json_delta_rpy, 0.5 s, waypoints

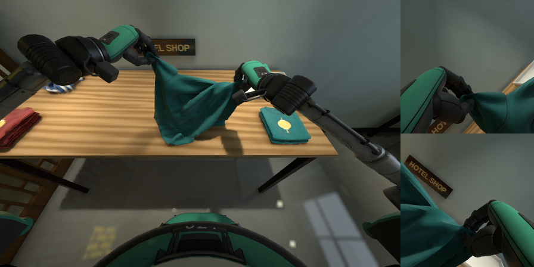R 533 -133 1051, 56 12 -82, 80 17 58, 0, tips 16 46 121, 20 61 126, 4 60 126, -13 54 121, -28 56 110. L 533 145 1138, 59 -33 -74, -64 37 -67, 0, tips 17 -45 121, 22 -60 125, 5 -56 124, -13 -53 122, -27 -55 109. Base. Head 0 48. Camera 116 0 1324, 60 0 -80, 0 -100 0

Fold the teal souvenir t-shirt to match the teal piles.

{"right": {"position": {"x": -11.3, "y": -2.7, "z": 90.0}, "rotation": {"roll": 2.4, "pitch": -10.9, "yaw": -0.3}, "thumb": {"thumb_x": 2.8, "thumb_y": 19.5, "thumb_z": -10.2}, "index": {"index_x": 0.0, "index_y": -19.0, "index_z": -7.0}, "middle": {"middle_x": 0.8, "middle_y": -9.5, "middle_z": -4.5}, "ring": {"ring_x": 0.0, "ring_y": -0.1, "ring_z": -0.1}, "little": {"little_x": 0.1, "little_y": -0.5, "little_z": 0.0}}, "left": {"position": {"x": -12.4, "y": -0.1, "z": 99.5}, "rotation": {"roll": -5.6, "pitch": -9.3, "yaw": 0.5}, "thumb": {"thumb_x": 2.1, "thumb_y": -20.6, "thumb_z": -11.0}, "index": {"index_x": -2.4, "index_y": 16.9, "index_z": -6.8}, "middle": {"middle_x": 0.2, "middle_y": 5.8, "middle_z": -3.1}, "ring": {"ring_x": 0.0, "ring_y": 0.1, "ring_z": 0.0}, "little": {"little_x": 0.1, "little_y": 0.0, "little_z": 0.0}}, "base": {"forward": -0.1, "left": 0.0, "turn_left": 0.0}}
